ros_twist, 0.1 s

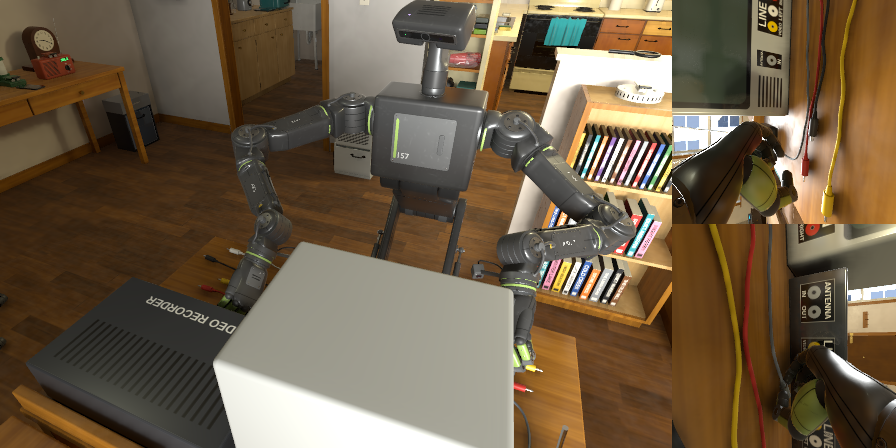R 662 -274 800, 35 -55 -76, 84 54 0, 1, tips 18 34 105, 19 58 106, 6 43 72, -9 40 64, -21 39 58. L 608 297 840, 35 54 -76, -84 54 -1, 10, tips 17 -29 107, 18 -65 108, 6 -43 75, -10 -40 66, -22 -39 60. Base. Camera 1121 150 1453, -77 -30 -57, -36 93 0

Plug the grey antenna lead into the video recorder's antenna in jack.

right_twist: {linear: {x: -0.008, y: 0.012, z: 0.038}, angular: {x: 0.00, y: 0.00, z: 0.00}}
right_gripper: {position: 0.000}
right_thumb: {thumb_x: -0.007, thumb_y: -0.013, thumb_z: 0.017}
right_index: {index_x: -0.006, index_y: 0.021, index_z: 0.015}
right_middle: {middle_x: 0.000, middle_y: 0.000, middle_z: -0.012}
right_ring: {ring_x: 0.000, ring_y: 0.000, ring_z: -0.018}
right_little: {little_x: 0.000, little_y: 0.000, little_z: 0.000}
left_twist: {linear: {x: 0.000, y: 0.000, z: 0.000}, angular: {x: 0.00, y: 0.00, z: 0.00}}
left_gripper: {position: 0.010}
left_thumb: {thumb_x: 0.000, thumb_y: 0.000, thumb_z: 0.000}
left_index: {index_x: 0.000, index_y: 0.000, index_z: 0.000}
left_middle: {middle_x: 0.000, middle_y: 0.000, middle_z: 0.000}
left_ring: {ring_x: 0.000, ring_y: 0.000, ring_z: 0.000}
left_little: {little_x: 0.000, little_y: 0.000, little_z: 0.000}
cmd_vel: {linear: {x: 0.000, y: 0.000}, angular: {z: 0.00}}
